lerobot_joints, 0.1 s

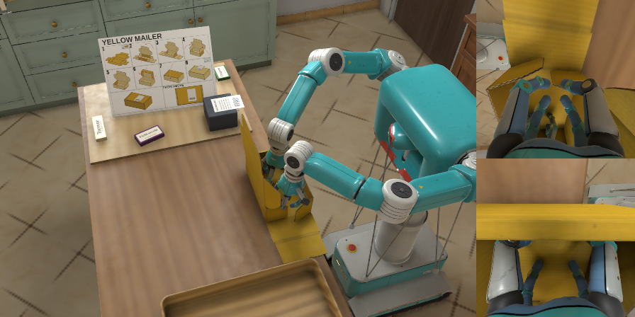R joints 122 20 -127 61 -36 65 88, 560 -57 15, 1 -1 -100, -69 72 -1, 65, tips 0 -39 123, 40 0 123, 0 39 122, -40 0 123. L joints 100 35 -74 65 -86 90 102, 589 108 76, 12 -2 -99, 63 77 6, 26, tips 0 20 123, 20 0 123, 0 -20 123, -20 0 123. Torso joints 324. Base. Camera 986 1001 1329, -18 -66 -73, -96 28 -2
{"right_j1.pos": 122.3, "right_j2.pos": 20.1, "right_j3.pos": -126.8, "right_j4.pos": 61.5, "right_j5.pos": -35.7, "right_j6.pos": 64.7, "right_j7.pos": 87.9, "right_grip.pos": 52, "right_thumb_x.pos": 0.0, "right_thumb_y.pos": -39.3, "right_thumb_z.pos": 123.3, "right_index_x.pos": 39.8, "right_index_y.pos": 0.0, "right_index_z.pos": 122.8, "right_middle_x.pos": 0.0, "right_middle_y.pos": 39.4, "right_middle_z.pos": 122.5, "right_ring_x.pos": -39.5, "right_ring_y.pos": 0.0, "right_ring_z.pos": 122.8, "left_j1.pos": 100.5, "left_j2.pos": 34.8, "left_j3.pos": -73.8, "left_j4.pos": 65.5, "left_j5.pos": -85.9, "left_j6.pos": 90.0, "left_j7.pos": 102.2, "left_grip.pos": 21, "left_thumb_x.pos": 0.0, "left_thumb_y.pos": 19.6, "left_thumb_z.pos": 122.8, "left_index_x.pos": 20.1, "left_index_y.pos": 0.0, "left_index_z.pos": 123.2, "left_middle_x.pos": 0.0, "left_middle_y.pos": -20.2, "left_middle_z.pos": 123.1, "left_ring_x.pos": -19.9, "left_ring_y.pos": 0.0, "left_ring_z.pos": 123.5, "t1.pos": 323.8, "forward.pos": 0.0, "left.pos": 0.0, "turn_left.pos": 0.0}

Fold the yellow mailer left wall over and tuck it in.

{"right_j1.pos": 121.2, "right_j2.pos": 19.6, "right_j3.pos": -127.1, "right_j4.pos": 61.3, "right_j5.pos": -36.0, "right_j6.pos": 63.9, "right_j7.pos": 87.8, "right_grip.pos": 53, "right_thumb_x.pos": 0.0, "right_thumb_y.pos": -40.2, "right_thumb_z.pos": 123.3, "right_index_x.pos": 40.1, "right_index_y.pos": 0.0, "right_index_z.pos": 123.2, "right_middle_x.pos": 0.0, "right_middle_y.pos": 40.1, "right_middle_z.pos": 122.9, "right_ring_x.pos": -40.2, "right_ring_y.pos": 0.0, "right_ring_z.pos": 122.7, "left_j1.pos": 100.5, "left_j2.pos": 43.6, "left_j3.pos": -71.9, "left_j4.pos": 85.1, "left_j5.pos": -93.4, "left_j6.pos": 86.1, "left_j7.pos": 108.9, "left_grip.pos": 21, "left_thumb_x.pos": 0.0, "left_thumb_y.pos": 19.5, "left_thumb_z.pos": 122.7, "left_index_x.pos": 20.5, "left_index_y.pos": 0.0, "left_index_z.pos": 123.4, "left_middle_x.pos": 0.0, "left_middle_y.pos": -20.2, "left_middle_z.pos": 123.3, "left_ring_x.pos": -19.8, "left_ring_y.pos": 0.0, "left_ring_z.pos": 123.5, "t1.pos": 324.2, "forward.pos": 0.0, "left.pos": 0.0, "turn_left.pos": 0.0}
